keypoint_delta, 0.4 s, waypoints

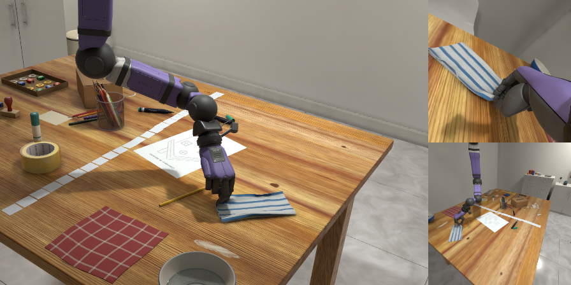R 61 701 1038, 2 100 -4, 39 -4 -92, 0, tips 16 44 119, 23 57 122, 7 55 121, -8 29 64, -16 31 57. Base. Camera 727, 3 46 89, 100 -6 0

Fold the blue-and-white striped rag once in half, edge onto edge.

R500509500500500500500500500t500503499i499498499m500499499r500500498l501500501 B500500500
